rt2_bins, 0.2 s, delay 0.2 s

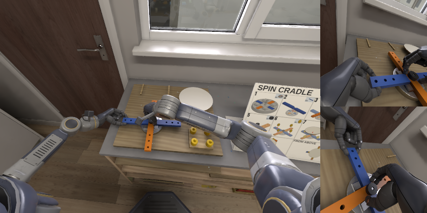R 474 47 68, 0 -1 -100, 85 53 0, 37, tips 15 21 124, 24 73 126, 6 73 125, -10 40 60, -22 40 55. L 484 187 49, -2 -80 -60, -100 3 0, 13, tips 16 -27 124, 16 -66 125, 6 -45 63, -10 -43 56, -22 -42 51. Base. Head 0 50. Camera 111 1 604, 65 0 -76, 0 -100 0

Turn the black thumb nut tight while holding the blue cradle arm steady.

0 128 128 128 127 128 128 163 128 130 128 128 126 128 128 126 128 128 128 129 128 128 129 128 128 128 128 128 128 255 128 128 128 128 128 128 128 128 128 128 128 128 128 128 128 128 128 128 128 128
